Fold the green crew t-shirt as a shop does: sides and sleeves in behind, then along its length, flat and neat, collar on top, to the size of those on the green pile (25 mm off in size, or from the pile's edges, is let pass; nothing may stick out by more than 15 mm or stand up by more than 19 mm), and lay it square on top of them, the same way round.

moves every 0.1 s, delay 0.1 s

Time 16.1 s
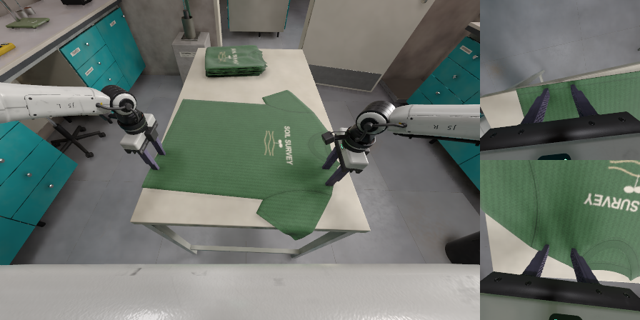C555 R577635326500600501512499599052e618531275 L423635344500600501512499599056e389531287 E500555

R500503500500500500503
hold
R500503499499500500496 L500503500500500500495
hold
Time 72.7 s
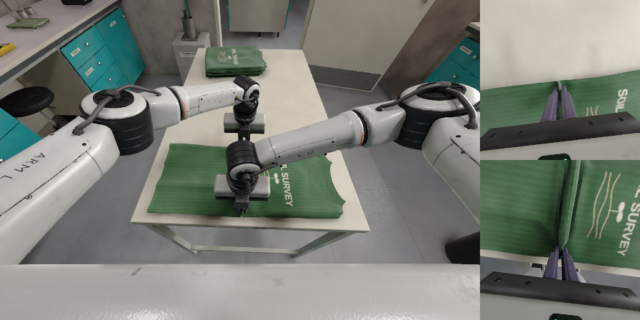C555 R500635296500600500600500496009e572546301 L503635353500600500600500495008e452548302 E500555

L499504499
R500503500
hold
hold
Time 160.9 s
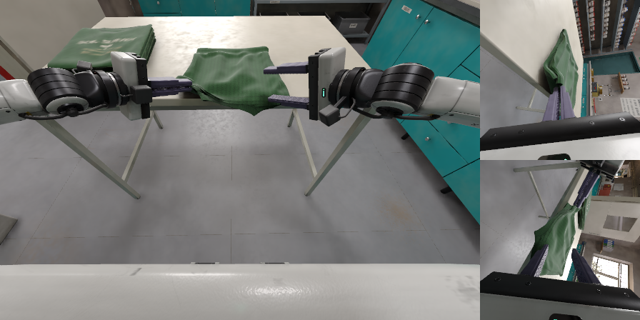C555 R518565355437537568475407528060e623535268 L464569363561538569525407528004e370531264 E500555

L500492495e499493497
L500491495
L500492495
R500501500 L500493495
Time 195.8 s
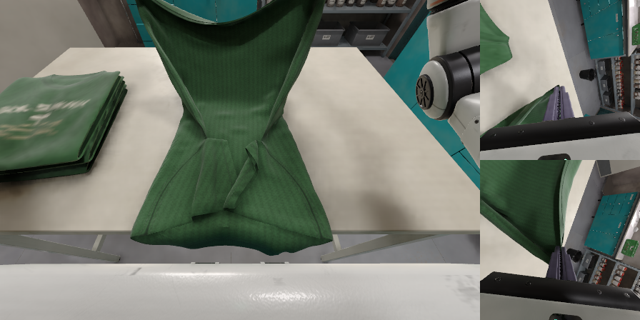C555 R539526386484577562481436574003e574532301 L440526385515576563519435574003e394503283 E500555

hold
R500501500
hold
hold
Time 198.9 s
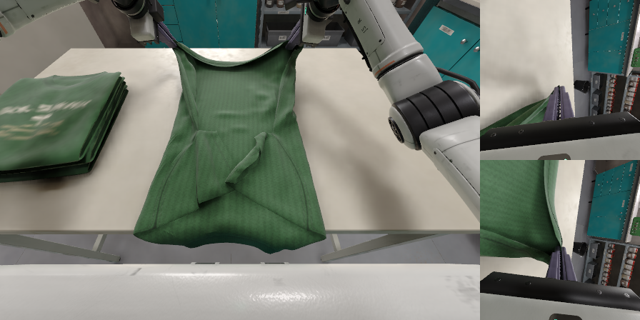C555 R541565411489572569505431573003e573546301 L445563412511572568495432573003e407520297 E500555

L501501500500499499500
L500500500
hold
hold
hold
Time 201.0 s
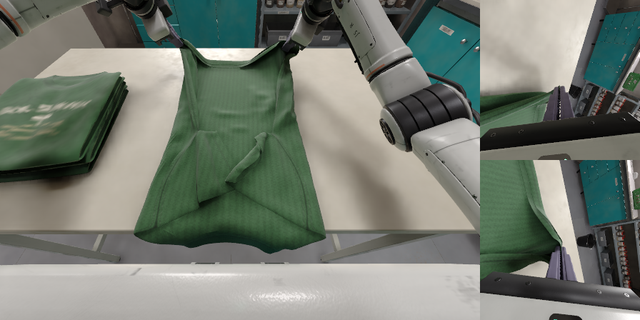C555 R539566412489572569543441568003e570547301 L450563413511572569458441569003e412521299 E500555

R497501501498512512500e501496501 L508498501499488488500
R496500501498512512500 L508498501499488488500
R495501501498513512500 L507499502498488488500
R495502501498513512500e497499501 L507499502498488488500
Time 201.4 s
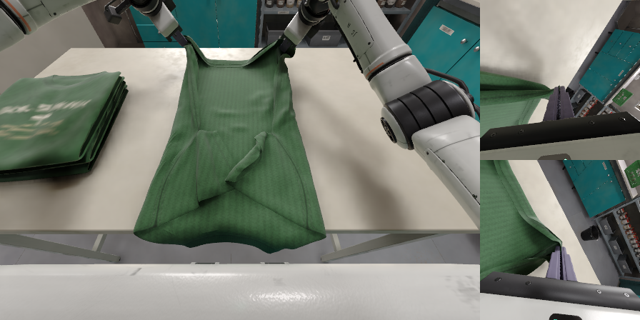C555 R537566412489572569563451561003e570546301 L453562413512572569438451562003e413520299 E500555

R496501501498512512500e501497500 L508499501498488488500
R496500501498512512500e499499499 L507498501498488488500
R495500501498513512500e495501499 L507498501498488488500
R494501501498513512500e496501499 L508499501498488488500
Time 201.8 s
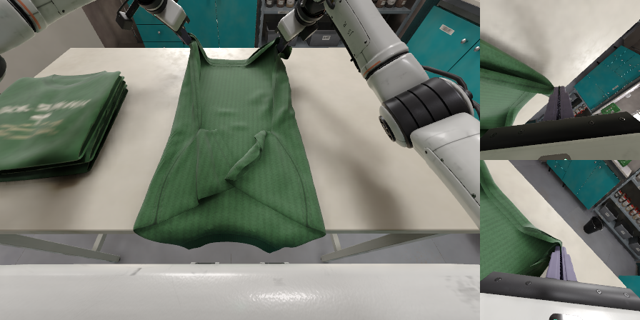C555 R535566413489572569583469546003e568546302 L456561414512572568418469548003e417520300 E500555

R494501501499512513500e499500501 L508499501498487488500
R495500501499512513500e500499501 L507499501498487488500
R495500500499512513500e499501501 L507499501499488488500
R494501500498512512500e497502499 L508499501498488488500
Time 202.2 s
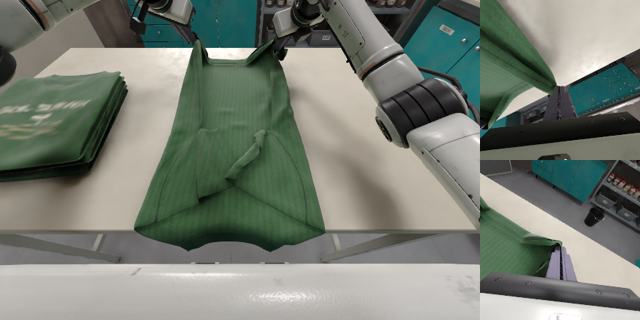C555 R533567413489571570595487529003e567546302 L460561414513572568406487531003e419520301 E500555

R494501501498512512500 L509499500498488488500
R495501501498513513500 L508499500498487488500
R494501501498513513500e499498500 L507500501498487488500
R494502501498512512500 L508501501498488487500
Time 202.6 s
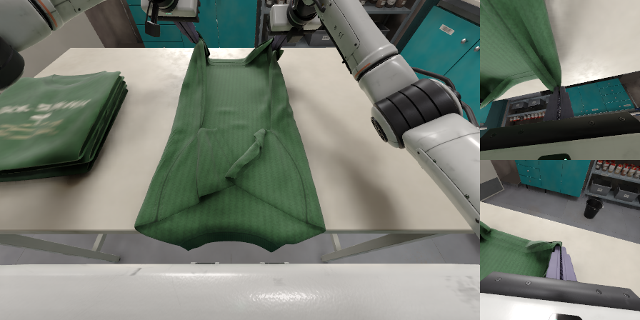C555 R530567414488571570599504513003e566546302 L463560414513572568401504515003e421520301 E500555

R495502501498512512500 L509502501498488487500
R494502500498512513500 L509503501498488488500
R494503500498513513500e497500501 L509505501498488488500
R495503501498513512500e500497500 L508506501498488488500
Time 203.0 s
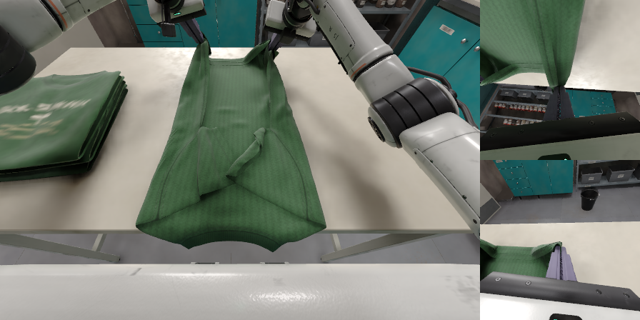C555 R527568414488570570596526491003e564546302 L467561415514572568404525493003e424521302 E500555

R495503501498512512500 L508507501498488488500
R495504501497512513500 L509508501498488488500
R494505501497512513500 L509508500499488487500
R494504500498512513500e498500501 L509508500499488487500
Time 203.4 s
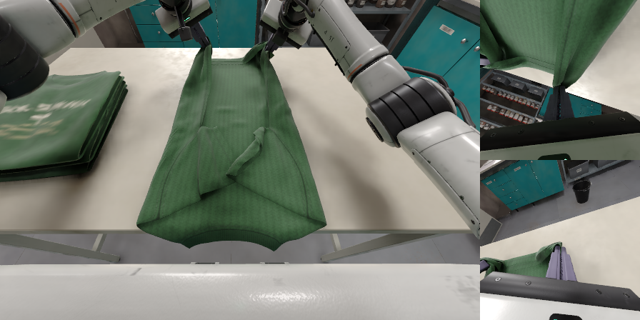C555 R525570414487571570586543472003e562546302 L471564415515571569413543474003e426523303 E500555

R494504500498513512500e499499500 L509508501498488488500
R495504501497513512500 L510509501497488488500
R493505501497512513500 L510509500497488488500
R494504500498512513500 L509507500498489488500
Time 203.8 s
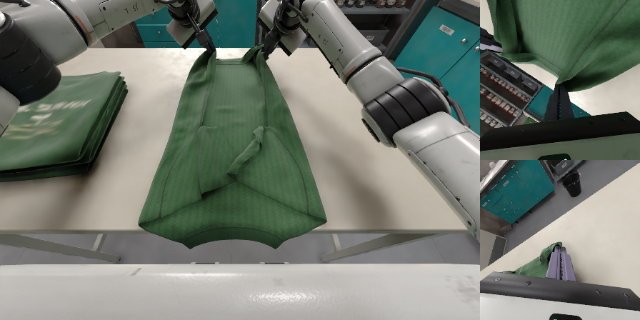C555 R522572415487571570569557455003e561546302 L475568415515571569429557457003e429526303 E500555

R494505500498512512500e499500500 L510507501498489488500
R493505501498511512500 L510508501497489488500
R493505501497511512500 L510508500497489488500
R493505500497511512500 L510508500497489488500
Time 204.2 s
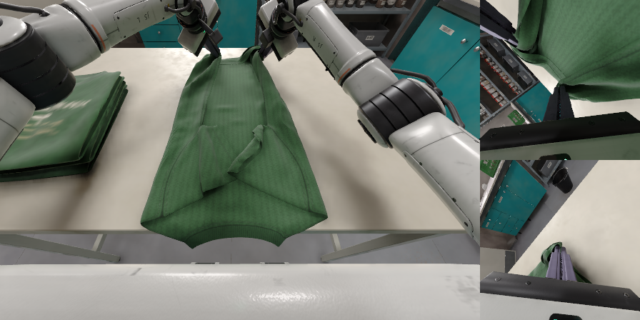C555 R519574415486570570548566442003e559546302 L480572415517571569450566444003e432528304 E500555

R493505501497511512500 L511509501497489488500
R494506501498511512500 L510509501498489489500
R494505501498510510500e499498500 L509508500498490490500
R495504500498507508500 L507505500498493492500
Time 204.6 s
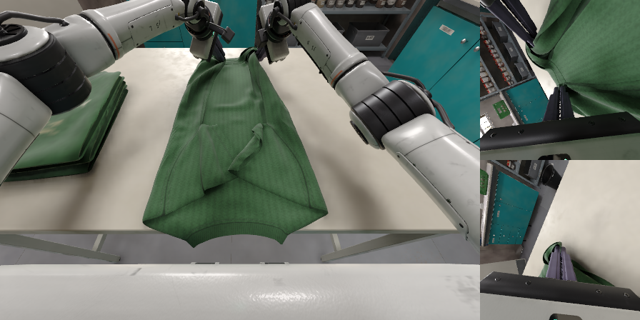C555 R516576415485570569525571434003e557546302 L484576416517571569472570435003e435530304 E500555

R498502500498505506500 L505504500499495494500
R498502500
hold
hold
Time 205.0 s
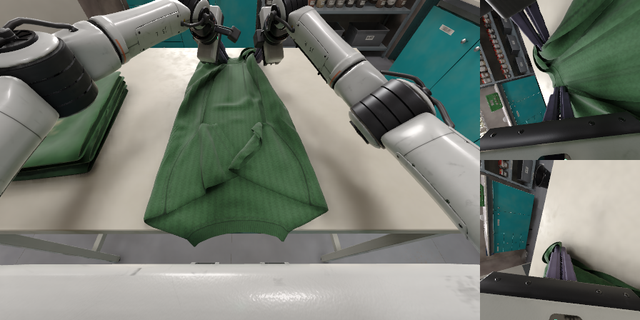C555 R515577415484571569516571431003e557546302 L486577415518570569482571432003e436531304 E500555

hold
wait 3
R502498500501498497500 L498499500500502502500
R504496499501495494500 L496497500500505506500
R506495498502492492500 L494494499501509509500
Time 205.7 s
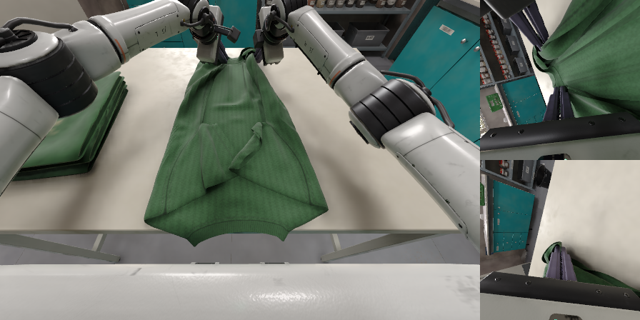C555 R516577415485571569520571432003e557546302 L485577415518571568478571433003e436530304 E500555

R506494498502489490500 L493492497502511510500
R506494498502488488500 L491491497502511511500
R506492498502488488500 L491491497502512512500
R506493497502488488500 L492492497502512512500
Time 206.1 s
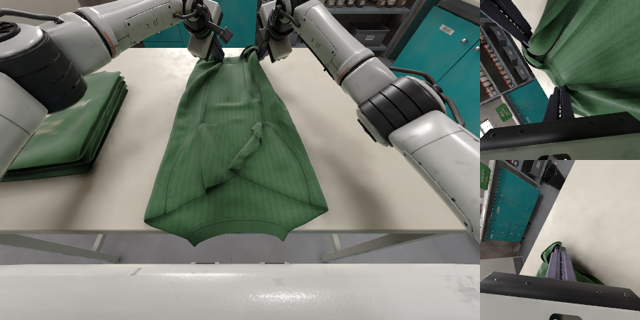C555 R518574414485571569542568439003e561544302 L482573414518572567456567440003e432528304 E500555

R506493497502488488500 L491493498502512512500
R506493498502488488500 L491492498502512512500
R506493498502488488500 L492492497502512512500e492491497
R506493498502488488500 L491493497502512512500
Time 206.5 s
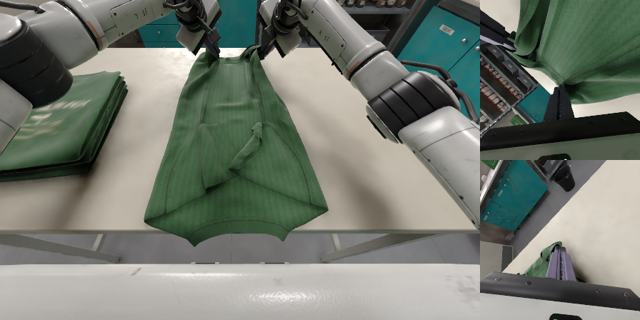C555 R521571413486572568562560449003e563543302 L479570413517573567436560451003e430526304 E500555

R506494498502488488500 L491493498502512512500
R506494498502488488500 L492494498502512511500
R506494498502488488500 L491494498502512511500
R507494498502488488500 L491493498502512512500
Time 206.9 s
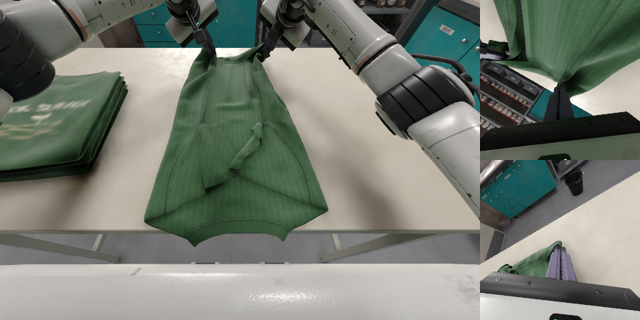C555 R524568412487572568582547466003e566541302 L474567412516573566417546469003e426523303 E500555

R507494499501488488500 L491493498502512512500
R506494499501487488500 L491494498502512511500
R506494499502487488500 L491495498502512511500
R507494499502488489500 L491495498502512512500
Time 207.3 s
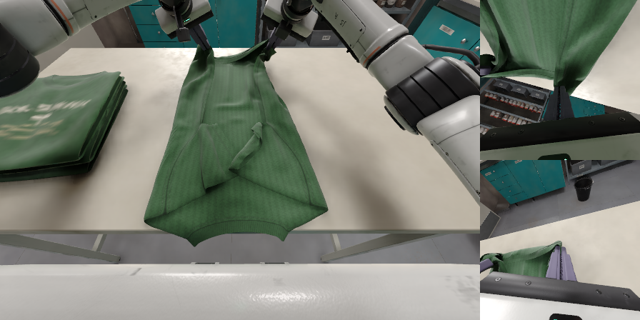C555 R527565411487573567594530485003e568538302 L470564411515574566406531487003e423521302 E500555

R507494498502488489500 L490494498502512512500
R506494499502488488500 L490494498502512511500
R506494499502488488500 L491494497502512511500
R507493499501488488500 L491494498501512512500
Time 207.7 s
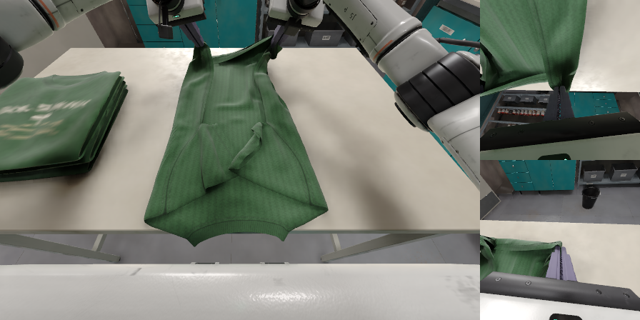C555 R530563411488574567599513503003e570536302 L466561411514574566401513506003e419519301 E500555

R508493499501487488500 L491495498501512512500
R507494499501487489500 L491495498502512511500
R507495499502488489500 L490495498502512511500
R506495499502488488500 L490495498501512511500
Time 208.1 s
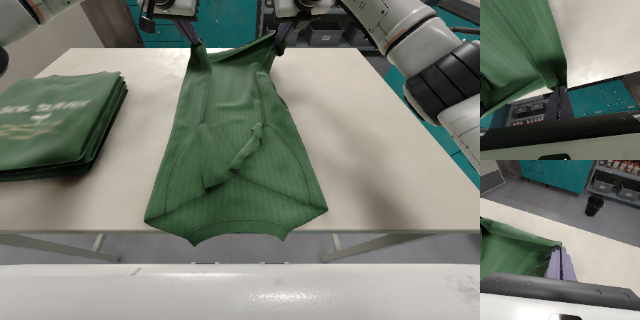C555 R533560410488574566597495523003e572533302 L462559410513575565403495525003e417518300 E500555

R506495499502487488500 L491496499501512511500
R507495499501488489500 L491496499502512512500
R507496499501488489500 L491497499502512512500
R507497500502487489500 L490498499501512511500
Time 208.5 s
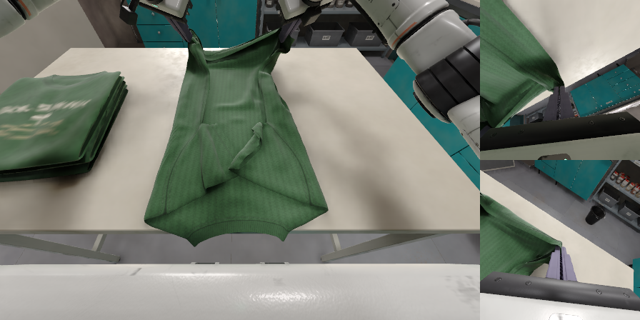C555 R536558410489575565589478540003e574531301 L458557409512575565412477542003e415517299 E500555

R507498500502487489500 L490498500501512511500
R506499500501488489500 L491499500501513511500
R506499500501488488500 L491500499501513511500
R507500500502487488500 L491500500501512511500
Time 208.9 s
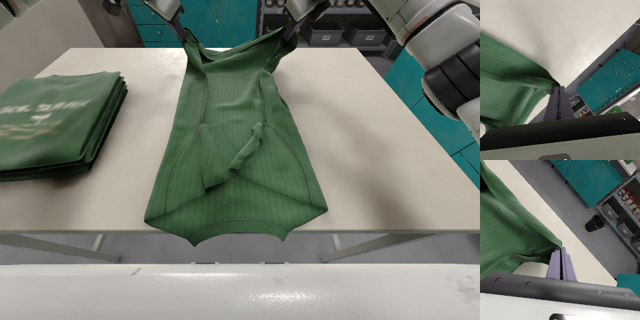C555 R538557410490575565576464554003e575530301 L454556409511576564425464556003e414517299 E500555

R508500500502487489500 L492500500502512511500
R507500500501488489500 L492500500502513511500
R505500500501488489500 L491501500501513511500
R505501501501487489500 L492502500501512511500
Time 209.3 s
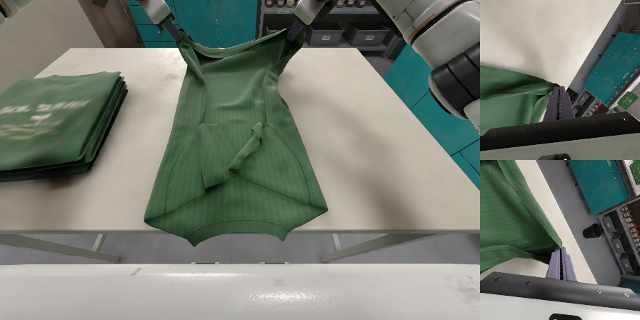C555 R541557410490576565557451566003e577529301 L450557409511576564445451568003e412517298 E500555

R507502501501487489500 L492502501501512511500
R507502501501488489500 L492502501501512511500
R507502501502488489500 L492502500501512510500
R507502501502488490500 L492503500501512510500
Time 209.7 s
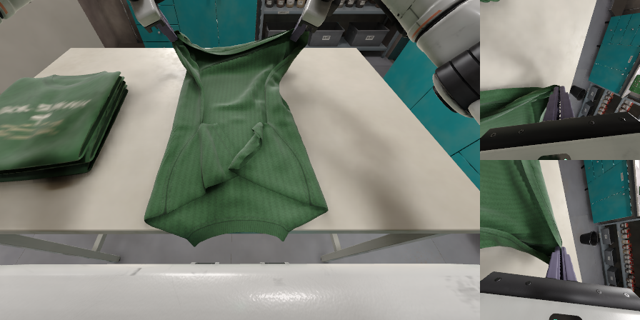C555 R544558410491576564531441575003e578529300 L446557409510577563471441576003e411517298 E500555

R506503501501488490500 L492503501501512510500
R505503501501490491500 L494503501501510508500
R503502501501493494500 L495503501501507506500
R502501500500497497500
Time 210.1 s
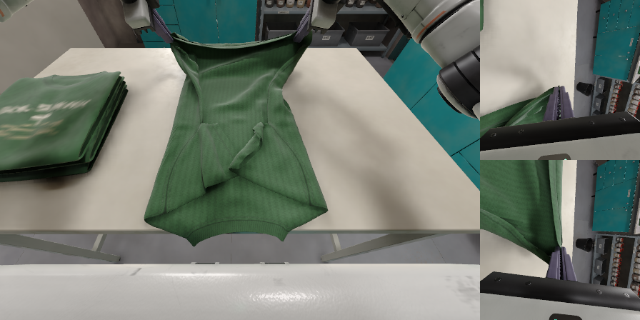C555 R547559411491576564509436577003e579529300 L443559410510577563492438578003e410518298 E500555

R501500500500499499500 L500500500500501501500
hold
hold
hold
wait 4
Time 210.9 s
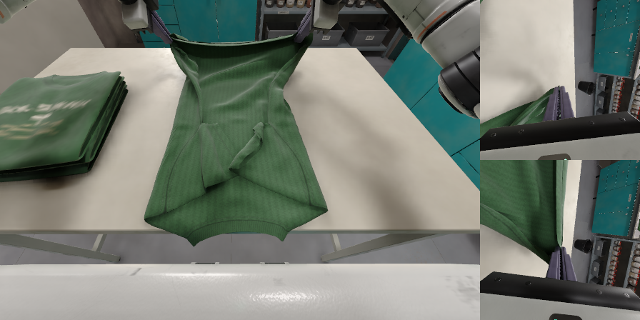C555 R547559411491576564507436577003e579529300 L443559410510577563494437578003e410518298 E500555

hold
R498503501500499499500 L498503501501501501500
R496507503500498499500 L496506503502501502500
R494511506500498498500 L494510506501501502500
R494513508501498497500 L493512508501501502500
R494514508502497497500 L494514508501501503500
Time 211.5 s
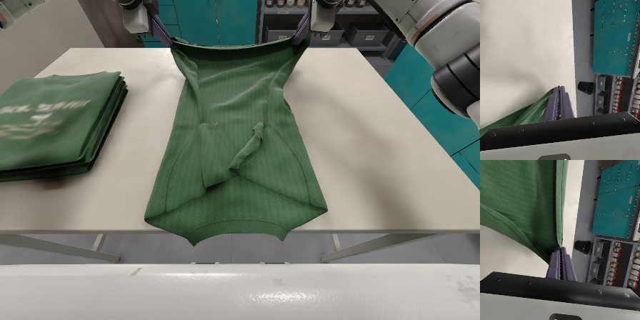C555 R545562413491577564503436577003e575530301 L441562411509576564497436577003e410521298 E500555

R495514507502497497500 L494515508501501503500
R496514507501498497500 L496514508502501503500
R496514506501498497500 L496514506
R498514505 L497514506501501502500
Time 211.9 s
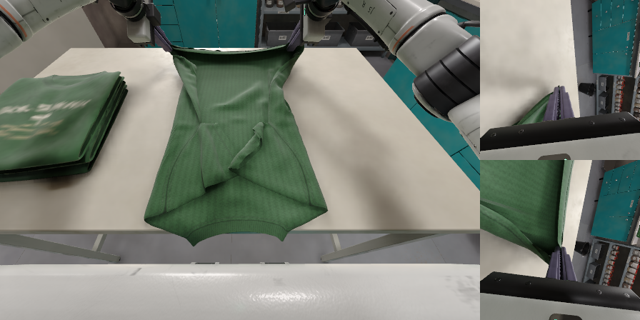C555 R543569416492576565498435576003e571532302 L439569415507575566501434575003e412524299 E500555

R499515505501499498500 L498514506501501503500
R498514505501499498500 L499515505
R499514504501499498500 L498514505501500502500
R499511503 L499511504
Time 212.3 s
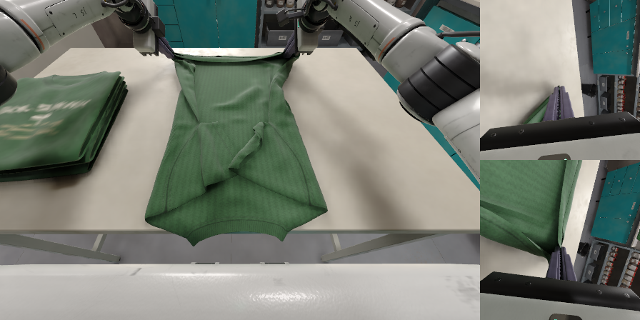C555 R543575418493575566495434575003e569535302 L438575417505575566504434575003e414527300 E500555

R499507502501500499510 L500507503501501501509
R500501503 L500501503
R500497504500500500519 L500497504500500500519
R499496505501500500500 L501496506501500500500
